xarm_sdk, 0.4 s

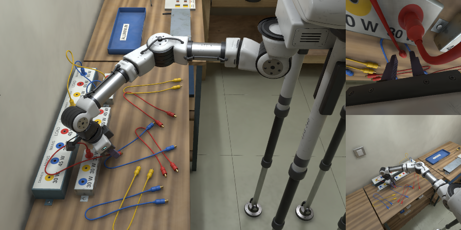R 756 158 854, -36 -24 -90, 56 -83 0, 28. Base. Camera 516 976 1804, 3 -73 -69, -100 -4 -1
arm.set_servo_cartesian([756.2, 158.1, 853.7, -179.9, 25.7, 34.0])
arm.set_gripper_position(220)
base.move(0.0, 0.0, 0.0)

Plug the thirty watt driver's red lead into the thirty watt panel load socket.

arm.set_servo_cartesian([752.7, 155.8, 845.4, -179.9, 25.4, 33.9])
arm.set_gripper_position(4)
